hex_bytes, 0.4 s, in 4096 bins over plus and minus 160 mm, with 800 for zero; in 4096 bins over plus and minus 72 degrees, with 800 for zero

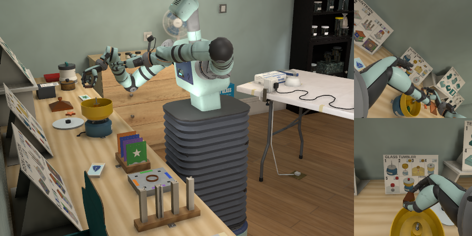R -435 522 1934, 0 73 -68, -100 0 0, 16, tips 12 19 104, 13 60 106, 6 37 55. L -244 369 1766, -65 5 76, 71 -33 63, 81, tips 13 10 103, 18 -89 104, 3 -89 105. Base. Camera 783, -1 34 94, 100 2 0

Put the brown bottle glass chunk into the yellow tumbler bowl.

7FC8027FD800800800FB180080080080080080080080080080080280580080080000080080080080080080080080080083D590802
